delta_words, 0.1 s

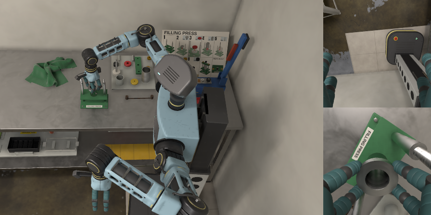R -242 1321 1183, 0 100 1, -59 0 81, 37, tips 19 -27 130, 19 27 131, -19 27 131, -19 -26 130. L -95 1059 468, 0 100 0, 2 0 100, 112, tips 19 66 131, 19 -66 131, -19 -66 131, -19 66 131. Base. Camera 1450, 8 78 63, 99 -10 0

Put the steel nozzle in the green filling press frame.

R right 1 down 3 tipaway 0 close 15t500514496i500477492m500477492r500521493 L right 0 tipaway 0 B500500500
